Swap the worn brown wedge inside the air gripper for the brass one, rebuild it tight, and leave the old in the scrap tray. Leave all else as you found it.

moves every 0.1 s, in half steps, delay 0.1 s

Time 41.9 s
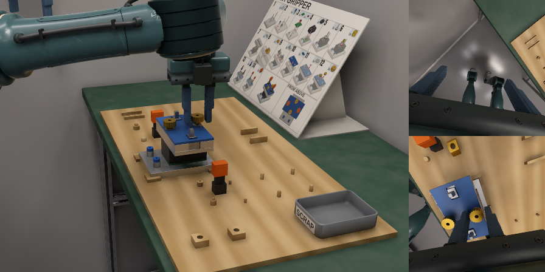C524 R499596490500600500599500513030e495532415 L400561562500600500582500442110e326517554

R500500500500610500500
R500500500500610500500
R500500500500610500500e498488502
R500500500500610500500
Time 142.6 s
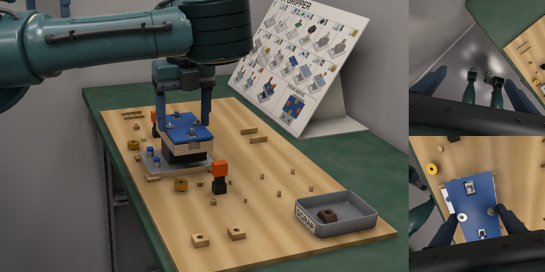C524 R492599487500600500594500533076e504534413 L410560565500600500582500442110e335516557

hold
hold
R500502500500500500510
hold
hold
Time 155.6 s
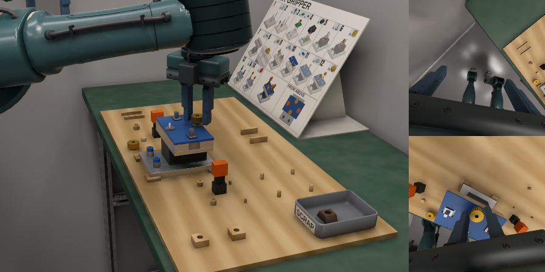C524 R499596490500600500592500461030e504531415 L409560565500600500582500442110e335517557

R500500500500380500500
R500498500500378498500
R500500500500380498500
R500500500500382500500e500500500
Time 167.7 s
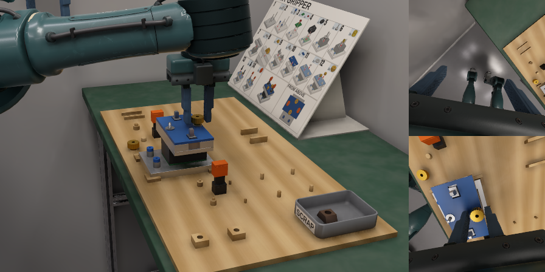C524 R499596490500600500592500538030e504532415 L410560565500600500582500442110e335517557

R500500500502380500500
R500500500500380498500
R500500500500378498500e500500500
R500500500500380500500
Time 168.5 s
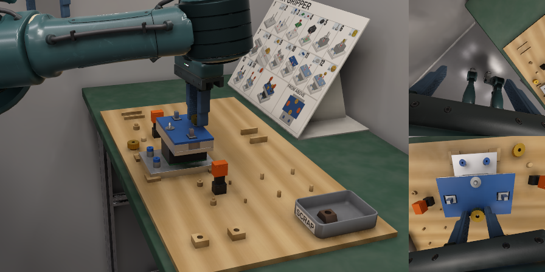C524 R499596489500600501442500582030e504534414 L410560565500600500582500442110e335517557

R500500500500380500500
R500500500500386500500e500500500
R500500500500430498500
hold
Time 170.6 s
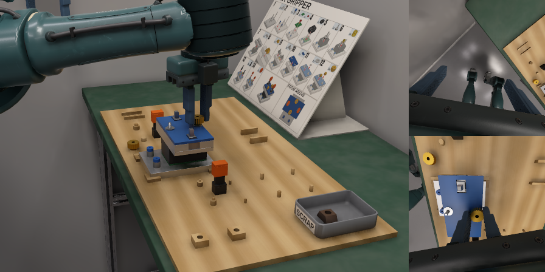C524 R499596490500600500589500545024e504532415 L409560565500600499582500442110e335517557

R500500498500620500500
R500500498500618502500
R500500498500620502500
R500500498500622502500e498492502
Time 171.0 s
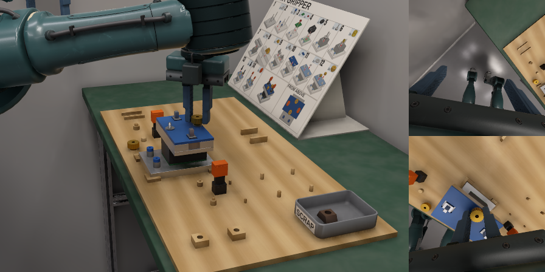C524 R499596490501600501591500459024e504531415 L409560565500600500582500442110e335517557

R498500498500620502500
R498500498500620502500
R498500498500622502500
R498500498500620502500e498492502
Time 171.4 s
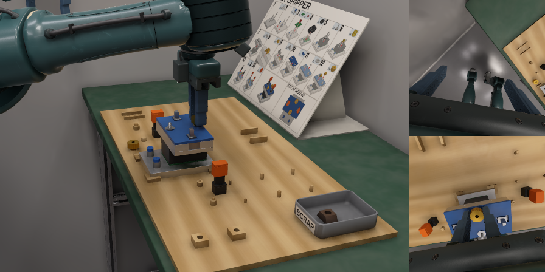C524 R499596490501600501525500403024e504530415 L410560565500600500582500442110e335517557

R498500498500620502500
R498500500500620502500
R498500500500620502500
R498500500500614502510e498490502
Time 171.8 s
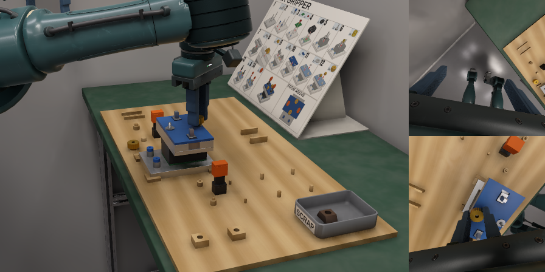C524 R499596490501600500440501420024e503529415 L410560565500600500582500442110e335517557

R498500500500570502506
R498500500500518500500
R500500500500458500500
R502500500500410500500
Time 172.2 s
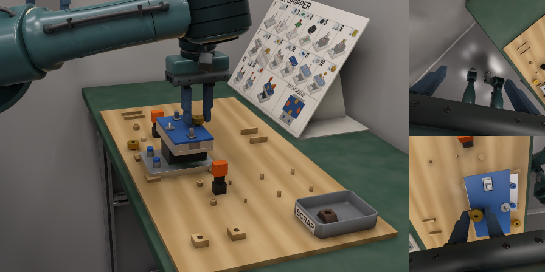C524 R499596490501600500408501460030e503528415 L409560565500600500582500442110e335516557

R502500500500388500500
R500500500500388500500
R500500500500388500500e500500500
R500500500500386500500
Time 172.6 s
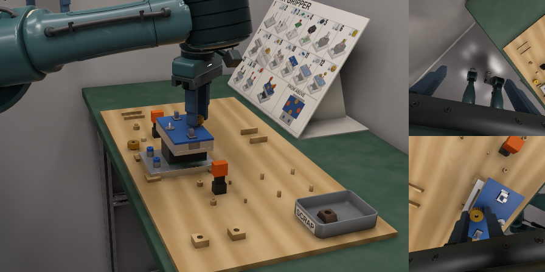C524 R499596490500600500459500409030e504530415 L409560565500600500582500442110e335516557

R500498500502388498500
R500500500502388498500
R500500500500386500500e500502500
R500500500500386500500
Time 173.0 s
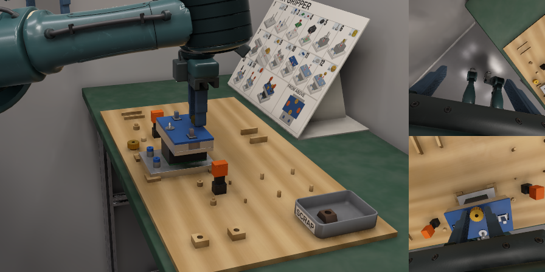C524 R499596490501600501540500409030e504531415 L409560565500600500582500442110e335516557

R500498500500388500500
R500500500500388498500
R500500500500388498500e500500500
R500502500500384500500
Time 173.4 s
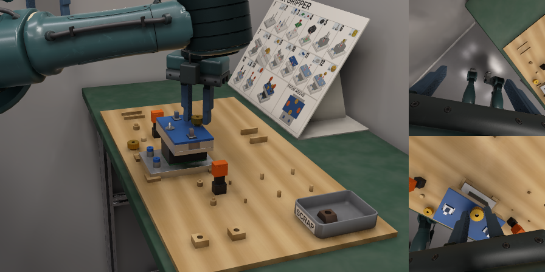C524 R499596490500600500595500469030e504532415 L409560565500600500582500442110e335517557

R500500500500386500500
R502500500500386500500e500502502
R500500500500388500500
R500500500500386500500
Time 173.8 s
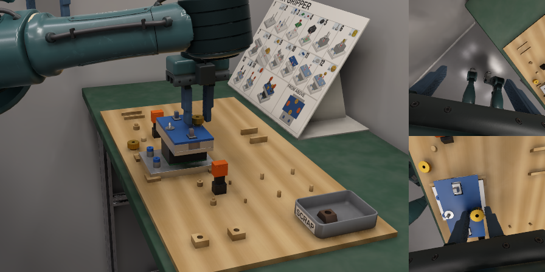C524 R499596490500600500586500550030e504532415 L410560565500600500582500442110e335517557

R500500500500386500500
R500500500500386500500e500500500
R500500500500386500500
R500500500500386498500
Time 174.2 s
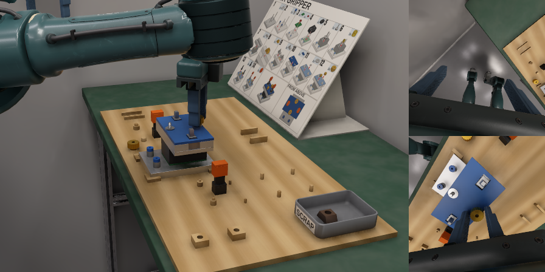C524 R499596490500600500520500598030e504533415 L410560565500600500582500442110e335517557

R500500500500386498500
R500500500500394500500e500498498
R500500500500434500500
hold
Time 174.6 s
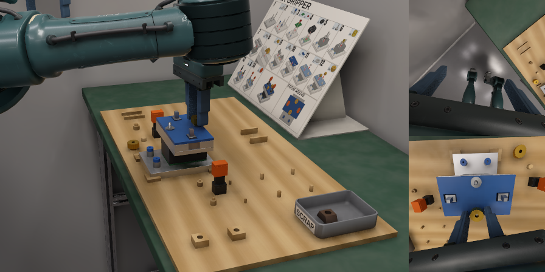C524 R499596490500600500442500581030e504534414 L409560565500600500582500442110e335517557

R500500500500496500500
hold
hold
R500500500500550500487
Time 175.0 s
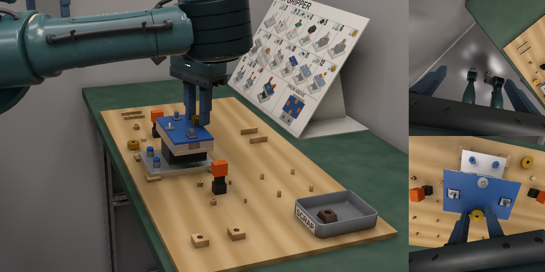C524 R499596490500600500433500574030e504533414 L409560565500600500582500442110e335517557

R500500500500598500500
R500500500500618502500
R500500500500620502500e500494498
R500500500500618500500
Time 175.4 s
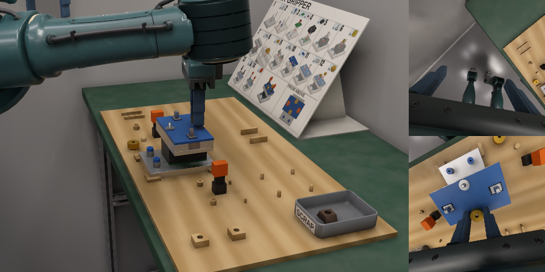C524 R499596490500600500495500600024e504534414 L409560565500600500582500442110e335517557

R500500500500620500500
R500500498500618500490e498494502
R500500498500620500500
R500500498500620500500
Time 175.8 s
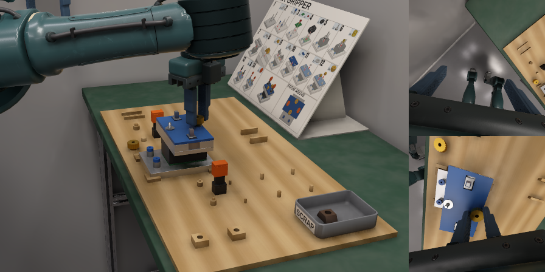C524 R499596490501600500574499567024e504532415 L409561565500600500582500442110e335517557

R500500498500620502500e500496498
R500500498500620502500
R500500498500618500500
R500500498500618502500e498492500
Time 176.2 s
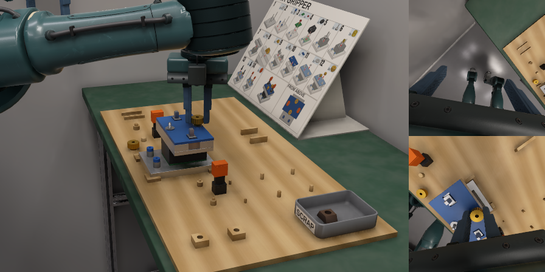C524 R499596490501600501599500486024e504532415 L410560565500600500582500442110e335516557

R500500498500620502500
R500500498500620502500
R500500498498620502500
R498500498498620502500e499492504
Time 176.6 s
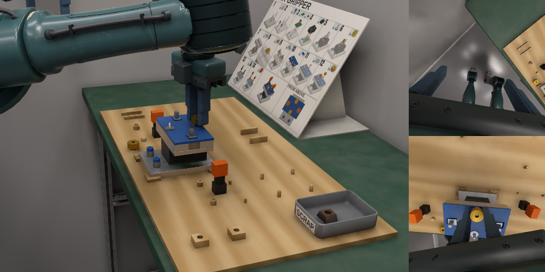C524 R499596490501600501552500415024e504531415 L409560565500600500582500442110e335517557

R500500500500622500500
R500500500500620500500
R500500500500622500500
R500500498500622502500e498492500
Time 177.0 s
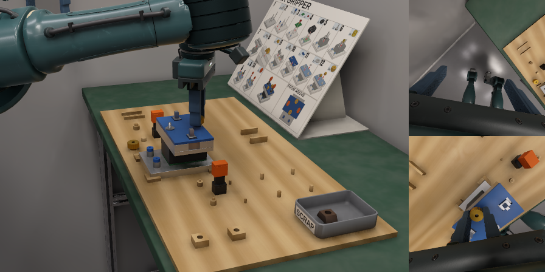C524 R499596490500600500468500405023e503530415 L409560565500600500582500442110e335517557

R500500498500616502500
R500500498500572500500
hold
hold
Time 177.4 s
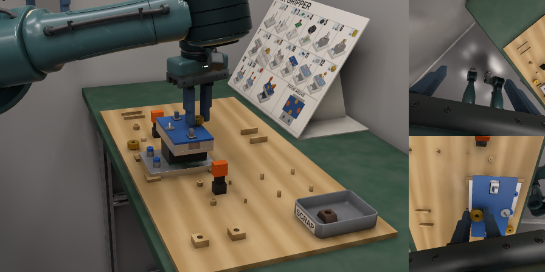C524 R499596490501600501417501444024e503529415 L410560565500600500582500442110e335517557

hold
R500500498498520500500
R500500498498534500500
R498500500500526500500
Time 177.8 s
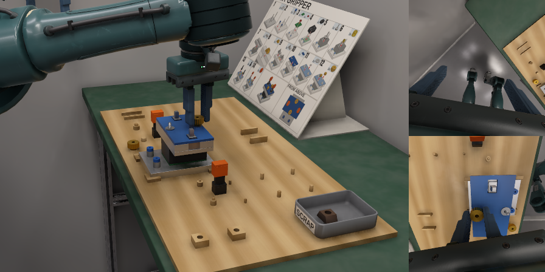C524 R499596490501600500413501452024e503529415 L410560565500600500582500442110e335517557

hold
hold
R500500500500502502510
R500500500500502502508
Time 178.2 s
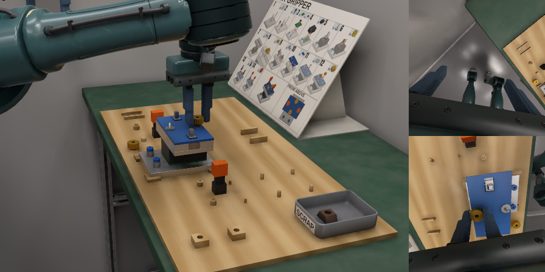C524 R499596490501600500409501458024e503528415 L410560565500600500582500442110e335517557

hold
hold
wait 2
R500472500
R498446500500496498504
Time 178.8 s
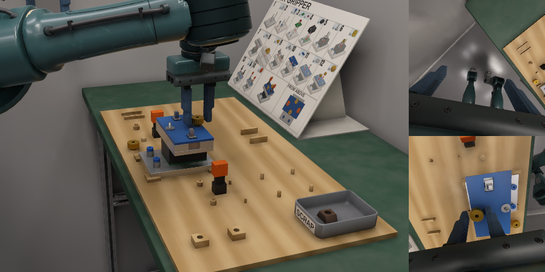C524 R499596490500600500409500459032e503529415 L410560565500600500582500442110e335517557

R489442504500480498500
R479456508500458500500
R466482514500432500500e497486517
R457506520500412500500e498492527
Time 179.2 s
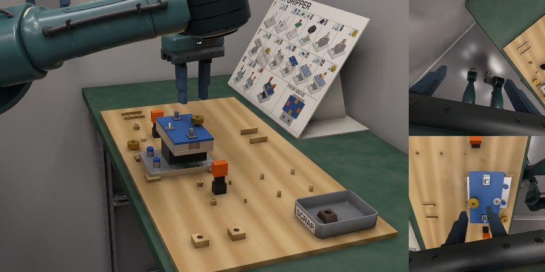C524 R496585491500600501420501440036e503526415 L409560565500600500582500442110e335517557

R449518521500402500500e500500535
R449524521500402500500e501506532
R449526521500400500500e500506536
R451524521500400500500e498504537
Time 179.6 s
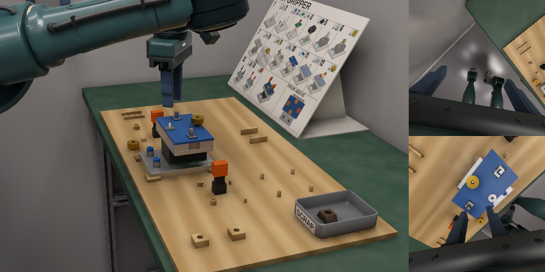C524 R485589495500600500479500402036e502525421 L410560565500600500582500442110e335516557

R449524521500402500500
R449524521500402500500
R449526523502400500500
R451530521502404500500
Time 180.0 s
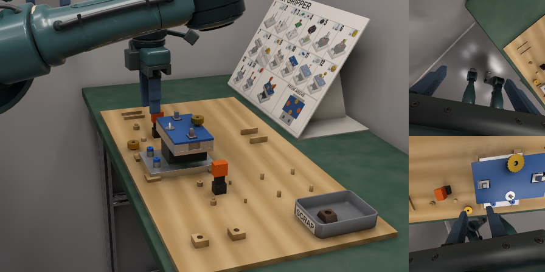C524 R474594500501600500551500414036e502526430 L409560565500600500582500442110e335517557

R458546517500416500500
R468560514500434500500e496520535
R481562509500462502500
R492550503
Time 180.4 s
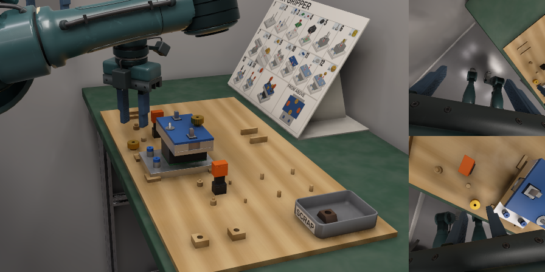C524 R466605504501600500589499455036e501531439 L410560565500600500582500442110e335517557

R500530500
hold
R500500500
hold
R500502500
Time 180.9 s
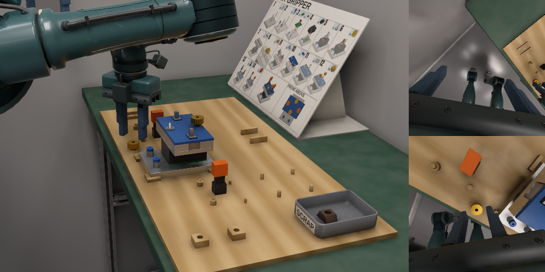C524 R465611504500600500590500457036e501534441 L409560565500600500582500442110e335517557

R500512500
R500522500
R500526500
R500522500
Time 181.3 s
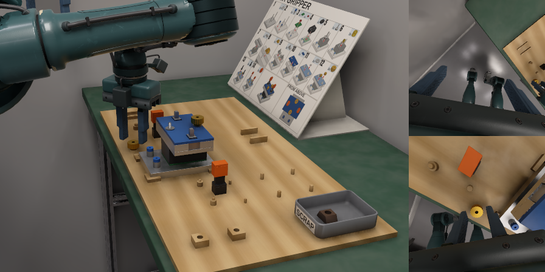C524 R465614504500600500590500457036e501535441 L409560565500600500582500442110e335517557

R500516500
R500512500
hold
hold
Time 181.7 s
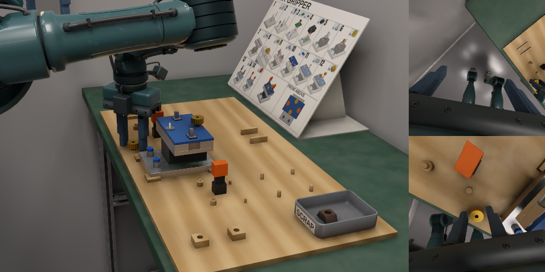C524 R465617504500600500590500457036e501537442 L409560565500600500582500442110e335517557

R500500500500500500483
hold
hold
hold
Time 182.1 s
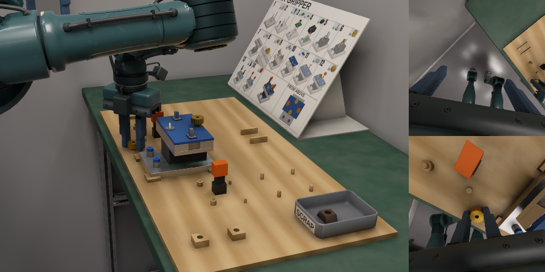C524 R465617504500600500590500457024e501537442 L409560565500600500582500442110e335517557

hold
R500500500500500500492
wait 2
R500470500500498500500
R502440500500492500500
R507424495500472500500
R510424490500446498500e502462473
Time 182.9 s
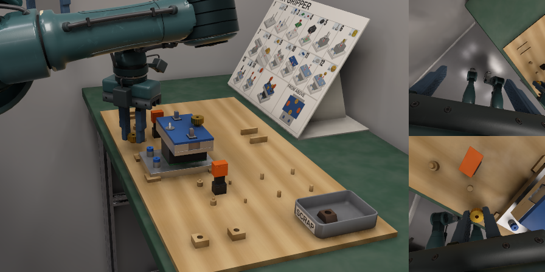C524 R466611504500600500591500459023e501534440 L410560565500600500582500442110e335517557

R516444487500422498500
R520462486500404500500
R522480484498398500500
R520488484500396500500
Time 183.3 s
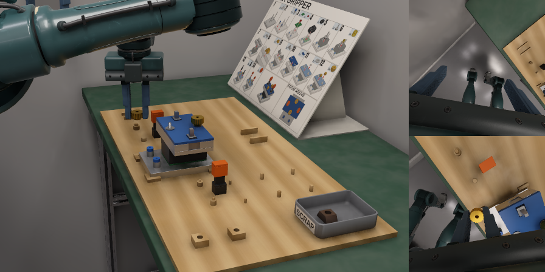C524 R469598501500600500599500511023e502530434 L409560565500600500582500442110e335517557

R520492484500396500500e504502477
R522490484500396498500e504498475
R522488484500396498500e504502475
R522490484500396500500e503502473
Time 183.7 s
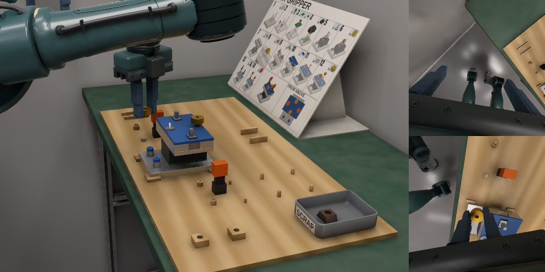C524 R473596498500600500563500578023e503530429 L410560565500600500582500442110e335516557

R520490484500398500500
R520490484500396498500
R520490484500394498500
R522490484500396500500
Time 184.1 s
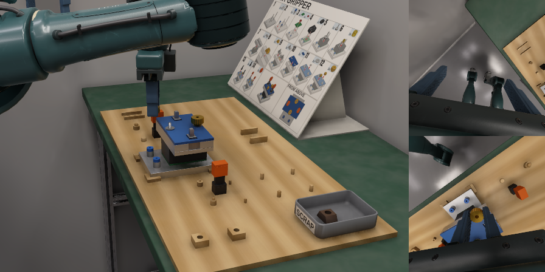C524 R478594494501600501491500600023e504531423 L409560565500600500582500442110e335517557

R522490484498398500500
R520490484498396498500e501500480
R520490484500396498500e500498478
R520490484500400500500e500500476
